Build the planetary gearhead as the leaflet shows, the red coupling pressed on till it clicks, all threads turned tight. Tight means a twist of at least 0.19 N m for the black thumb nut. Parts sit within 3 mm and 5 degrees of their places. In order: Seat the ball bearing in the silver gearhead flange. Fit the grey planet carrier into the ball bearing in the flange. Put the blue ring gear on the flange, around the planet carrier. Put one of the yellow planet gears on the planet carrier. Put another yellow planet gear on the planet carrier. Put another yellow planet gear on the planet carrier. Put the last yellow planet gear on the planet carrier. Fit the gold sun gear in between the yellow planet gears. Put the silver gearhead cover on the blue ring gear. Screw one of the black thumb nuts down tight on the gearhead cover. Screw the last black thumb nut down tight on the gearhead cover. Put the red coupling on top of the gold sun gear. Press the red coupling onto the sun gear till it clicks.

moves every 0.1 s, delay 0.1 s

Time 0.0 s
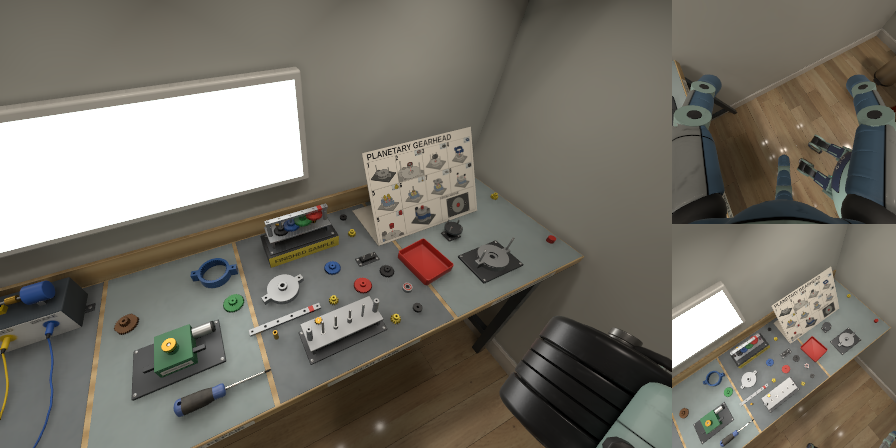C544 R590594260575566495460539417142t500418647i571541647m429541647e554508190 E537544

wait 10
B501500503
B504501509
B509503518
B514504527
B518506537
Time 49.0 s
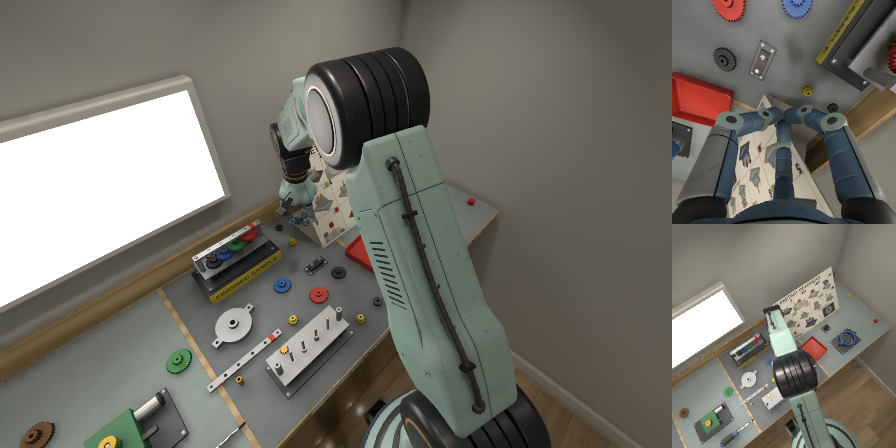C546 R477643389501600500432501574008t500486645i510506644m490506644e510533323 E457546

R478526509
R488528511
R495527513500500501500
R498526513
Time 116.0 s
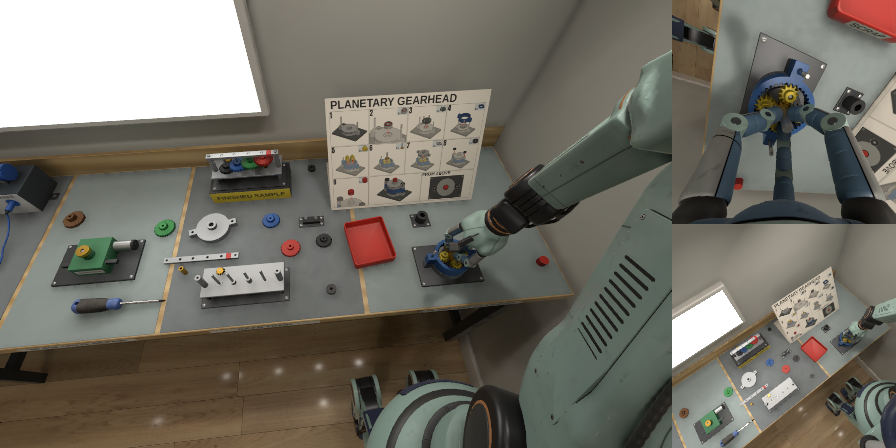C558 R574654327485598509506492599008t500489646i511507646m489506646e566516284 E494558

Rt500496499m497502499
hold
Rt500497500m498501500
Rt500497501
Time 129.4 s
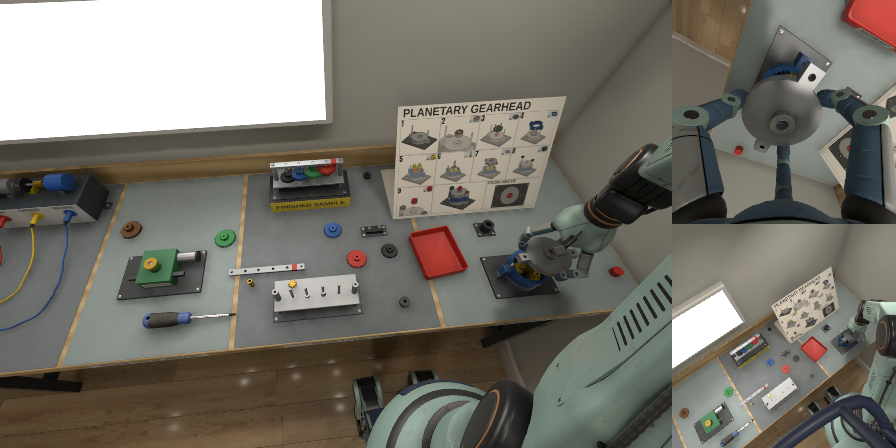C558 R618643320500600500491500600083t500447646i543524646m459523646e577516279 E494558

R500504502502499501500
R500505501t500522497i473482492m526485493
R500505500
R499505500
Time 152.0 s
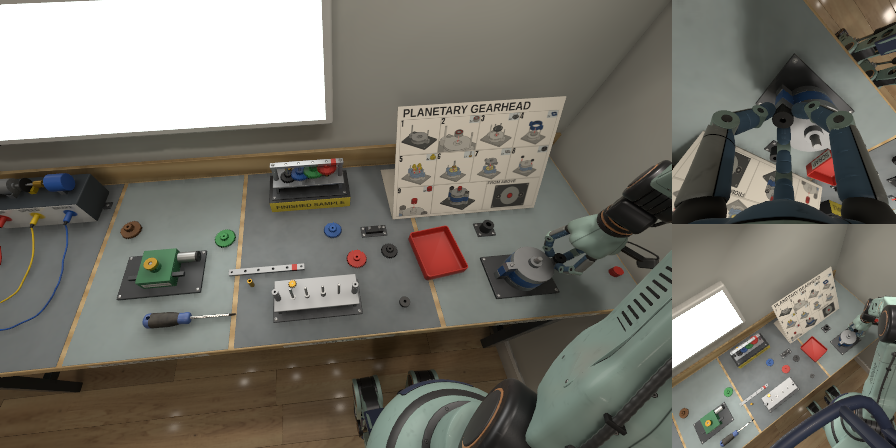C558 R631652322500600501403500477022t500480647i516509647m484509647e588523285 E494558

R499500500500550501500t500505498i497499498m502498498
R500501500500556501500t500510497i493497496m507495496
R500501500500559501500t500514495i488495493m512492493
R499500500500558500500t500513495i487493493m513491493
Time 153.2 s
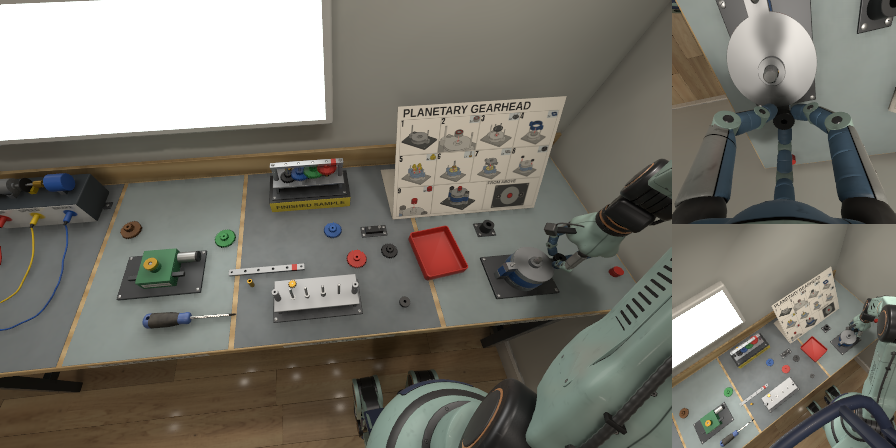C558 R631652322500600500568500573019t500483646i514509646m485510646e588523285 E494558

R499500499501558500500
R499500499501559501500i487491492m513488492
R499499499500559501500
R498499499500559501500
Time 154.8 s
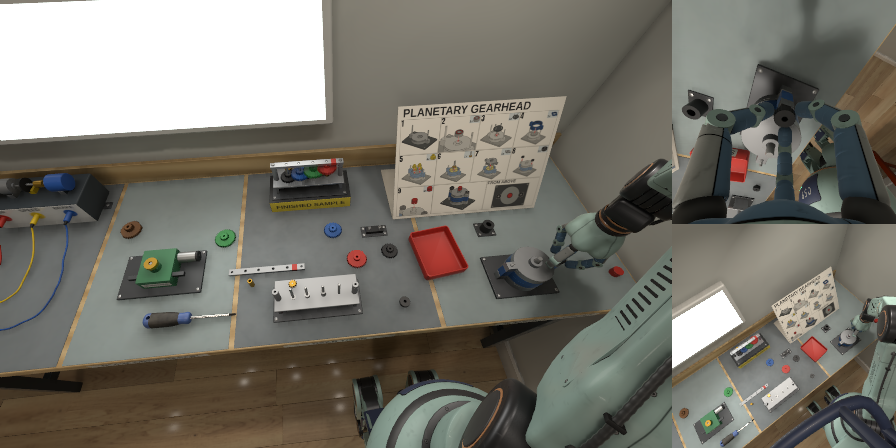C558 R631652322500600500496500400028t500478646i520512646m482512646e588523285 E494558

R500500500500463500500t500499501m499500501
R500500500500452500500
R500500500500447499500m499499500
R500500500500445499500
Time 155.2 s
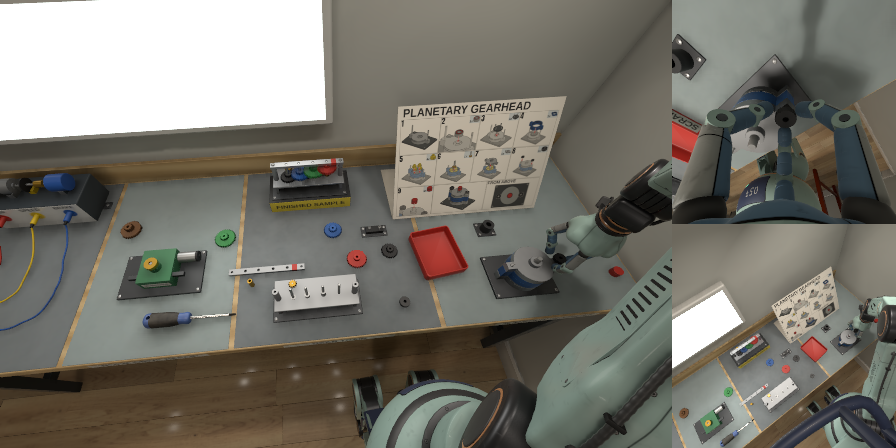C558 R631652322500600500552500415030t500477647i520512646m480512647e588523285 E494558

R500500500499444500500
R500500500499445500500
R500500500500444499500
R500500500500444499500
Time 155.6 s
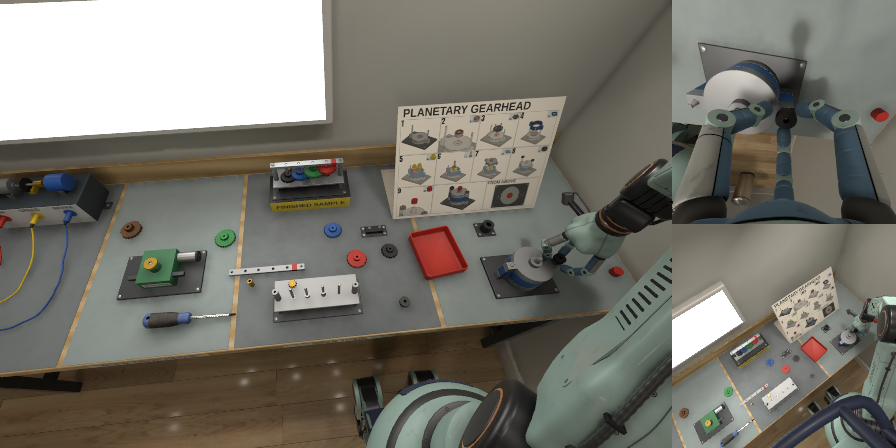C558 R631652322500600500599500483030t500477647i520512646m480511646e588523285 E494558

R500500500499444500500
R500500500499445500500
R500500500500445500500
R500500500500444500500
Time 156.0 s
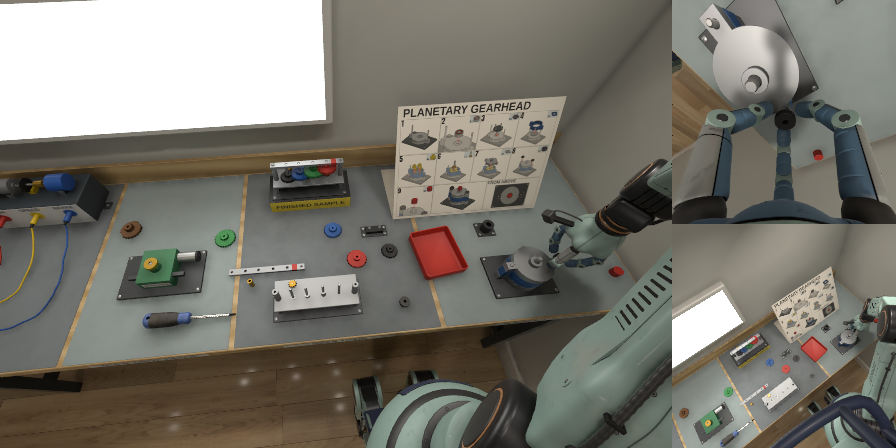C558 R631652322500600500578500563030t500477647i520512646m480511646e588523285 E494558

R500500500500443499500
R500500500500444499500
R500500500499444499500
R500500500499444499500
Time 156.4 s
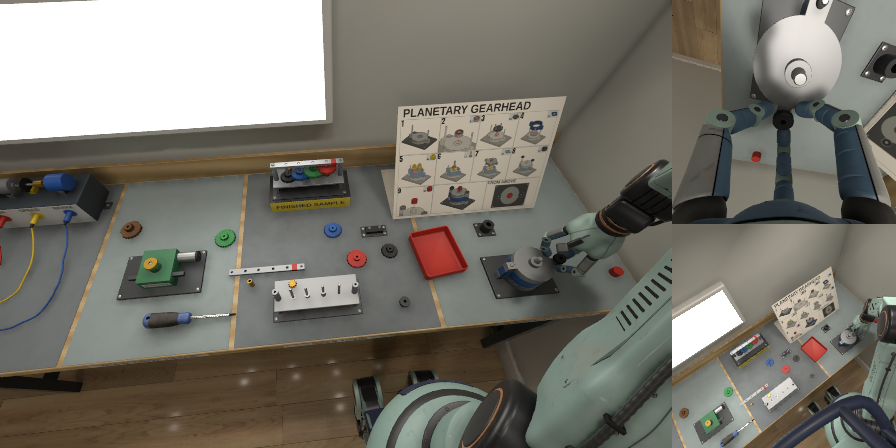C558 R631652322500600500504500600030t500477647i520512646m480511646e588523285 E494558

R500500500499444500500
R500500500499443500500
R500500500500444499500i500499500
R499500500500445499500i502499501
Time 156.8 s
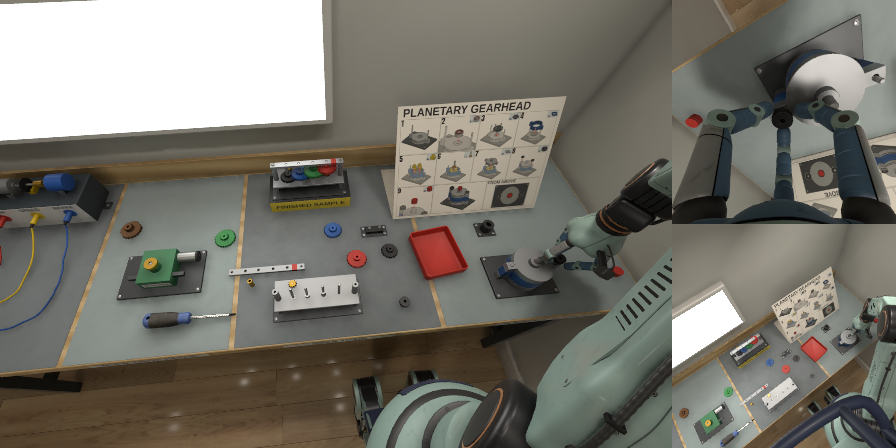C558 R631652322499600500427500569029t500477647i519512646m480511646e588523285 E494558

R500500500500447499500t500506500i497498501m504498501
R500500500500454500500i496498500m504498500
R500500500499472500500t500501500i495497500m504498500
R500500500500505500500t500500499i495497500m505497500
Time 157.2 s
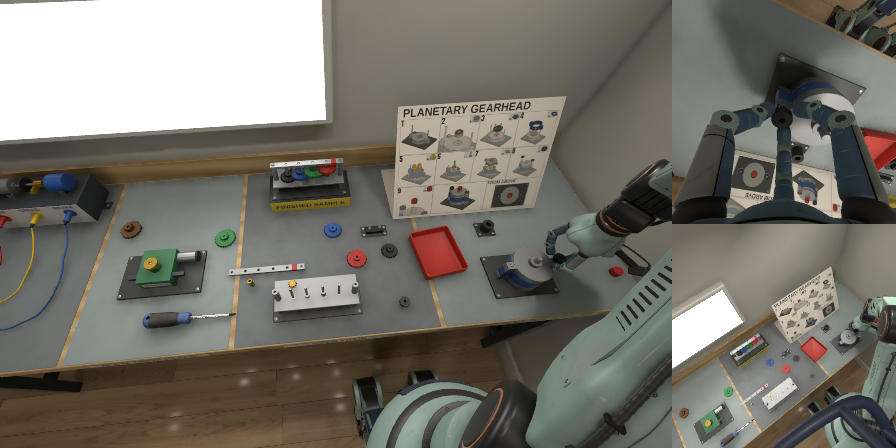C558 R631652322500600500400499503024t500480648i517510647m483510647e588523285 E494558

R499500500500533500500i496497500m501500500
R499500500500549500500i497499500
R500500500501556501500t500506498i495498497m505496497
R500500500501559501500t500511496i490496495m511492494
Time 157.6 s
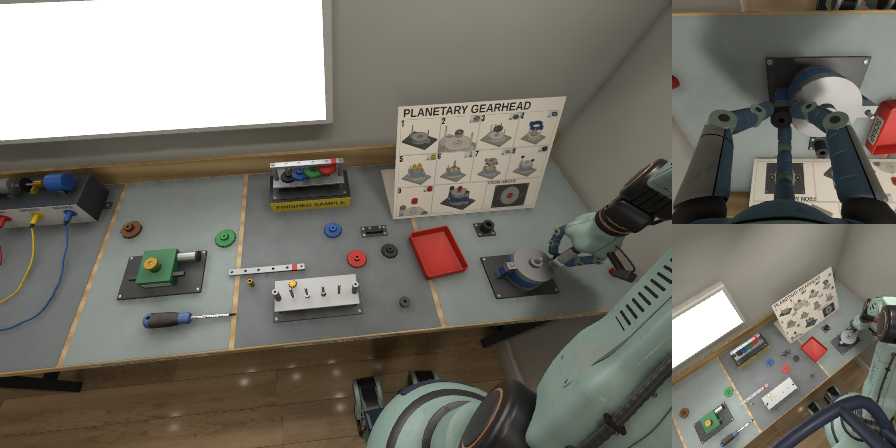C558 R631652322500600500415500553022t500478647i514507647m484510647e588523285 E494558

R500500500500559501500t500514494i487494492m515489491
R500500500500559501500t500512495
R500500500500558500500
R500500499500559500500m513488492
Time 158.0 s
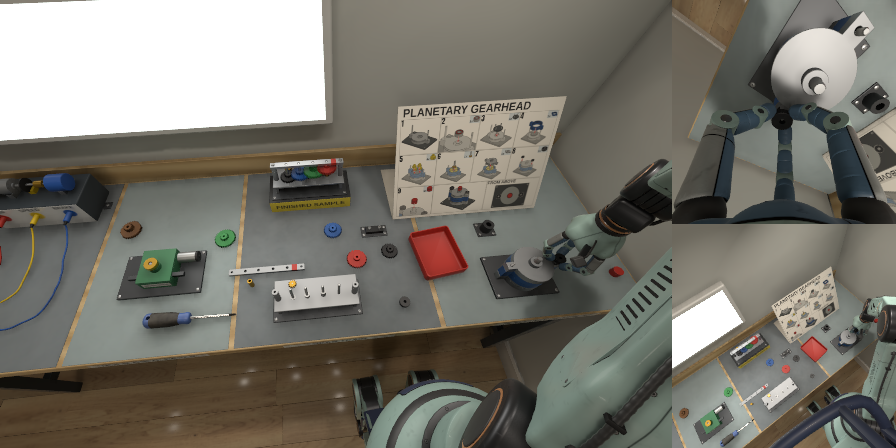C558 R631652322500600500488500599019t500481646i513508646m485511647e588523285 E494558

R500499499501559501500
R499499499501558501500
R499500499500558501500
R499500498500559501500
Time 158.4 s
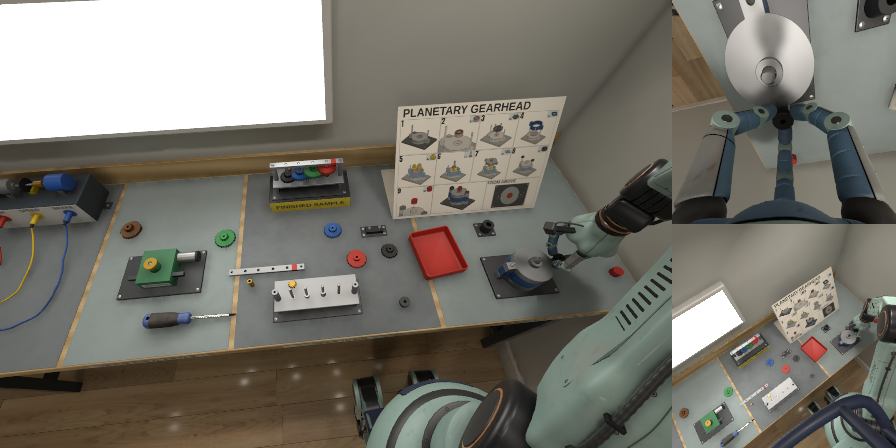C558 R631652322500600500569500572019t500482646i513509646m485511647e588523285 E494558

R499499498501560501500
R498499499501560501500t500509496i486492492m513487492
R498500499500559501500
R498500498500558501500
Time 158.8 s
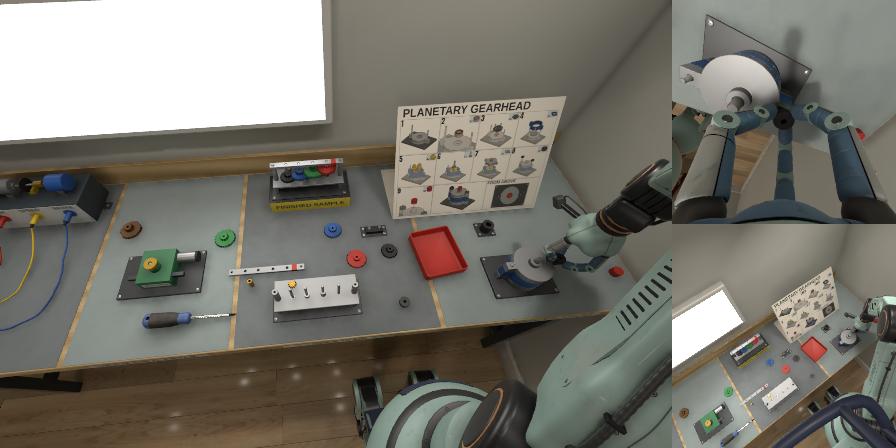C558 R631652322500600500600500491019t500483646i514509646m485511647e588523285 E494558

R498499498500559501500
R497499499500559501500
R497499499500559500500
R497499499500559500500i485493492
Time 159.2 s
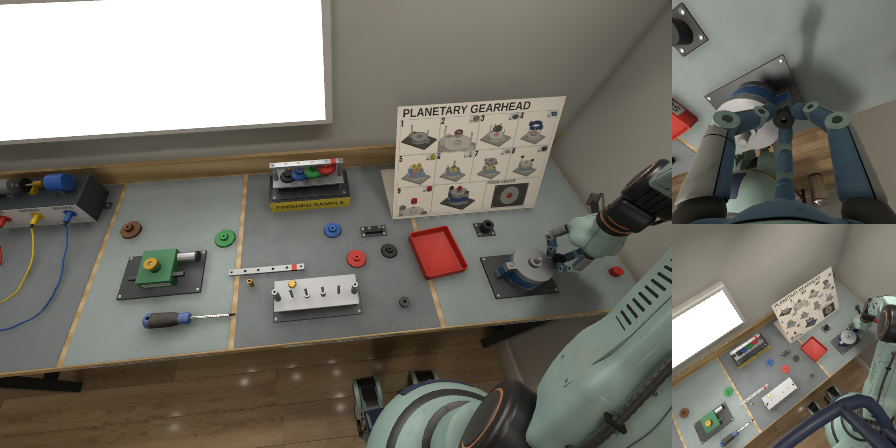C558 R631652322500600500555500416019t500482646i515509646m486510646e588523285 E494558

R497499500501556501500t500506498i491496496m507492496
R497499500501549501500t500501499i498500499m501499499
R498499500500537500500t500499500i501501500m498501500
R498500501500518500500t500497499i502503500m496502500
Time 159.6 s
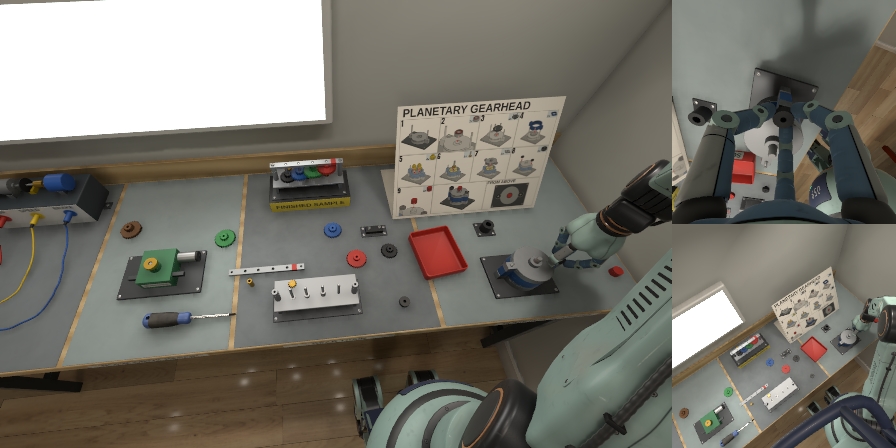C558 R631652322500600500480500402021t500480647i517508647m486511646e588523285 E494558

R498500500500505500500t500497499i502503499m495502500
hold
Rt500499500m498501500
R500500501500494500500i501501500m499500500
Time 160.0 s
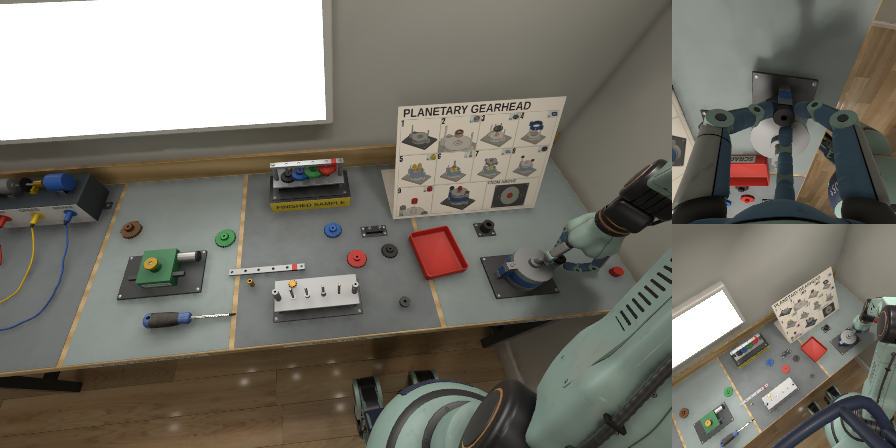C558 R631652322500600500470500405029t500477646i519511646m482513646e588523285 E494558

R500500501500478500500
R500500500500461500500m499499500
R501500499500450500500
R501500500499444499500
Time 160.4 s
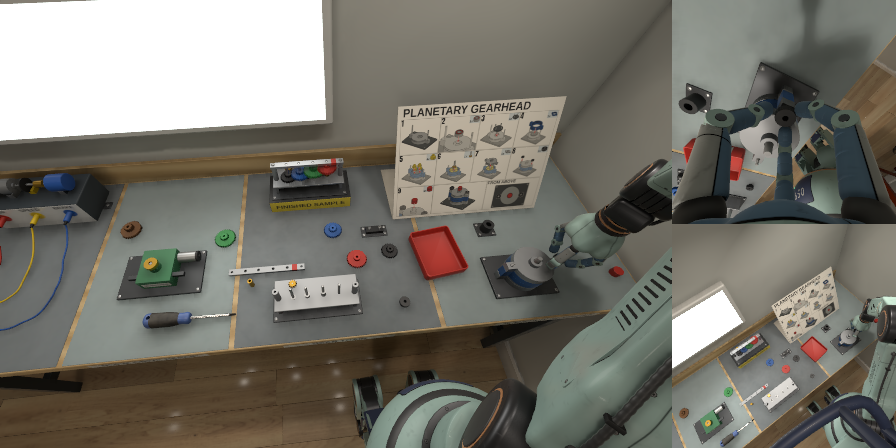C558 R631652322500600500511500401029t500477646i520512646m481512646e588523285 E494558

R500500500499441499500
R499500500500440500500m499500500
R500500500500441500500
R500500500499441499500
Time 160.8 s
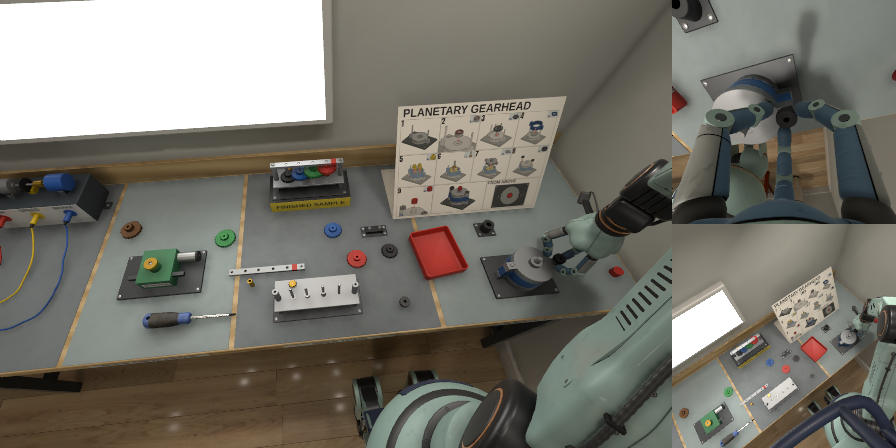C558 R631652322500600500584500446030t500477646i520512646m480512646e588523285 E494558

R500500500499441499500
R500500500500442500500
R500500500500441500500
R500500500499442500500
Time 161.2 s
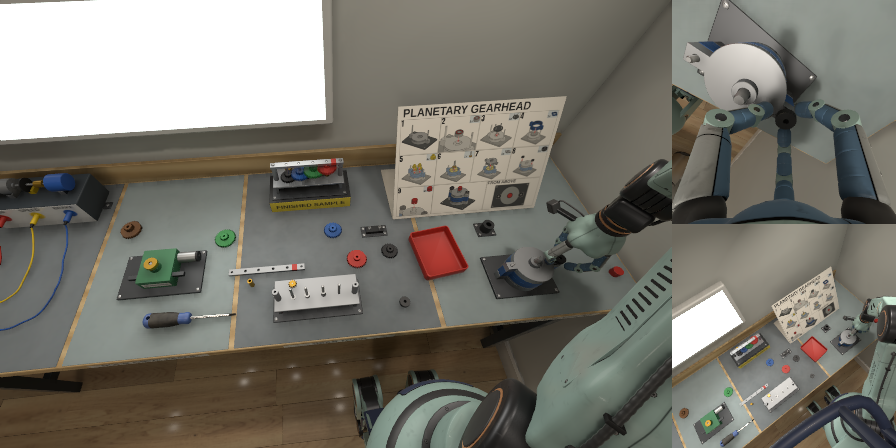C558 R631652322500600500595500532030t500477646i520512646m480512646e588523285 E494558

R500500500499442499500
R500500500500441499500
R500500500500442500500
R500500500499442500500
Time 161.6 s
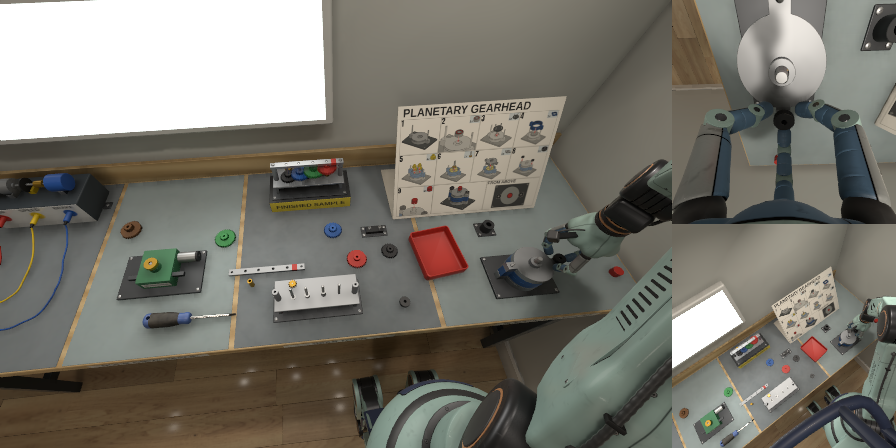C558 R631652322500600500534500594030t500477646i520512646m480512646e588523285 E494558

R500500500499442499500
R500500500500442499500
R500500500500441499500
R500500500499442499500
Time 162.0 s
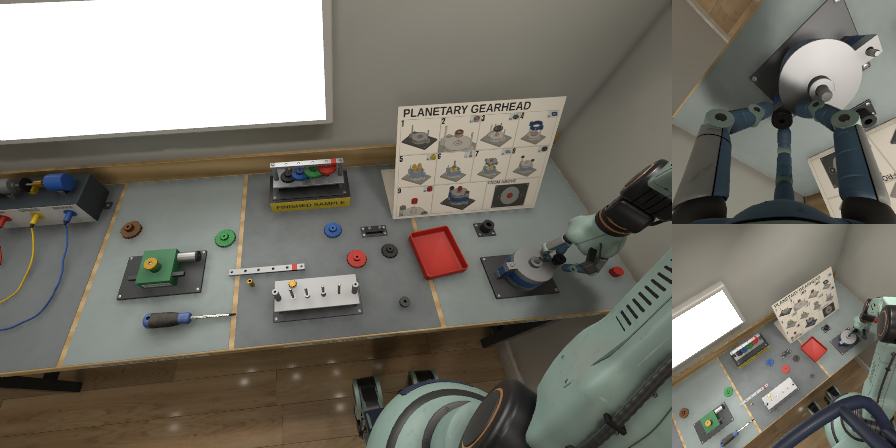C558 R631652322500600500449500586030t500477646i519512646m480512646e588523285 E494558

R500500500499441500500t500499501i502500501
R500500500499445500500t500504500i497498500m504497500
R500500500500452499500t500504500i497498500
R500500500500469499500t500505500i496497500
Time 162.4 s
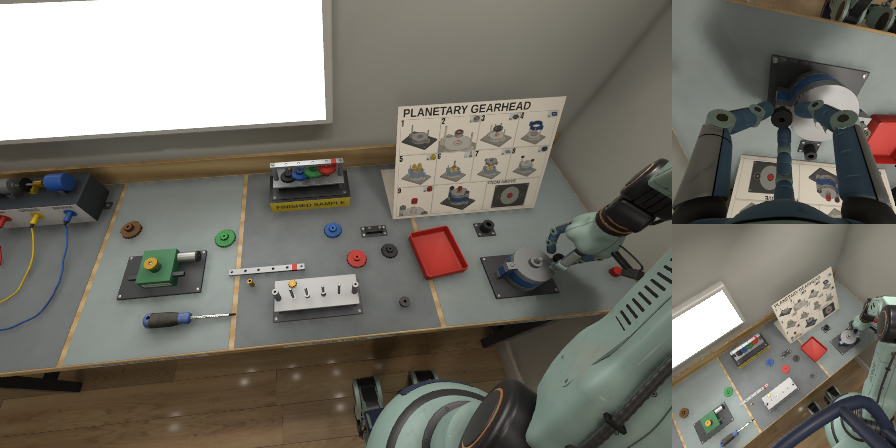C558 R631652322500600500402500518027t500478647i518511646m481511646e588523285 E494558

R500500500500503500500t500499500i497498500m504498500
R499500500500533501500i496498500m504498500
R499500500500549501500i496498500m502499500
R500500500501557500500i496498500m499500500
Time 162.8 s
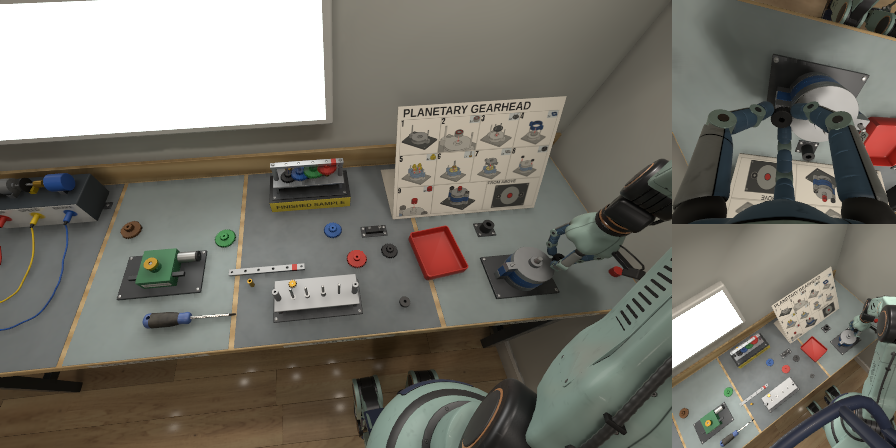C558 R631652322499600500406499533022t500477647i515509647m485510647e588523285 E494558

R501500500501559500500i496497500
R501500500500559501500t500504499i496498498m504495498
R501500500500559501500t500508497i491496495m511492495
R501501500500559500500t500511495i486493491m516489491
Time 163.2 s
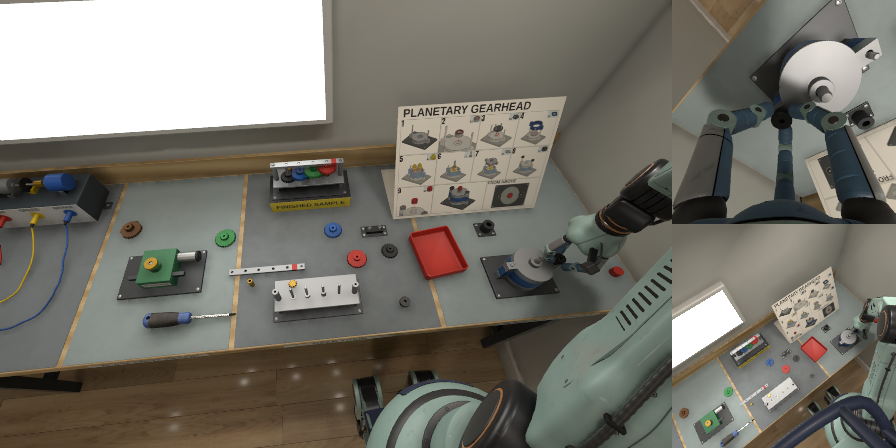C558 R631652322500600500466500594021t500480646i514507647m484512647e588523285 E494558

R500500499500558500500
R500500499501560501500i485494492m514487492
R500500498501560501500t500507497i485495492
R500499498500559501500
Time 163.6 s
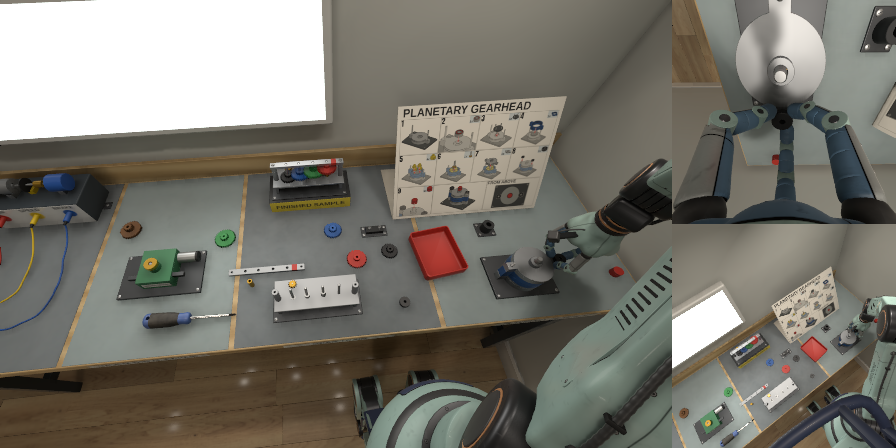C558 R631652322500600500553500585018t500482645i514505646m486513647e588523285 E494558

R499500498500558501500i485496492
R499500497500558501500
R498499497500559501500
R498500498500559501500
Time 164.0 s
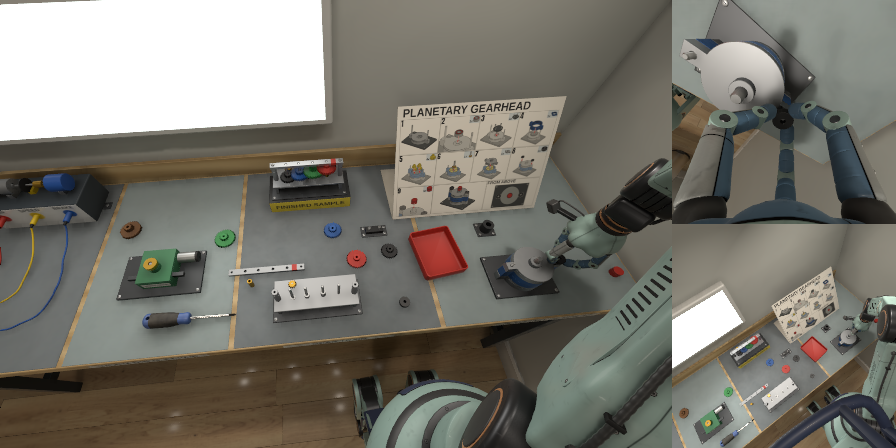C558 R631652322500600500599500512019t500482645i515506647m487513647e588523285 E494558

R497500498500558501500m512485491
R497499498501559501500
R497499498501559501500
R497500499500558501500i483496492m511485492
